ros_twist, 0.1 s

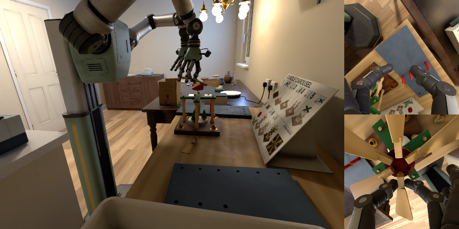R 466 28 263, -4 1 -100, -65 -76 2, 8, tips 0 -14 145, 23 82 143, 0 11 147, -23 82 143. L 446 342 282, 1 0 -100, 83 56 1, 30, tips 0 25 145, 23 -102 129, 0 -23 147, -23 -101 130. Base. Camera 389 -868 371, -4 95 -32, 100 3 -5

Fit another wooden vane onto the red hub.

right_twist: {linear: {x: -0.001, y: -0.001, z: -0.030}, angular: {x: 0.00, y: 0.00, z: 0.00}}
right_gripper: {position: 0.000}
right_thumb: {thumb_x: 0.000, thumb_y: 0.000, thumb_z: 0.000}
right_index: {index_x: 0.000, index_y: 0.000, index_z: 0.000}
right_middle: {middle_x: 0.000, middle_y: 0.000, middle_z: 0.000}
right_ring: {ring_x: 0.000, ring_y: 0.000, ring_z: 0.000}
left_twist: {linear: {x: 0.000, y: 0.000, z: 0.000}, angular: {x: 0.00, y: 0.00, z: 0.00}}
left_gripper: {position: 0.030}
left_thumb: {thumb_x: 0.000, thumb_y: 0.000, thumb_z: 0.000}
left_index: {index_x: 0.000, index_y: 0.000, index_z: 0.000}
left_middle: {middle_x: 0.000, middle_y: 0.000, middle_z: 0.000}
left_ring: {ring_x: 0.000, ring_y: 0.000, ring_z: 0.000}
cmd_vel: {linear: {x: 0.000, y: 0.000}, angular: {z: 0.00}}
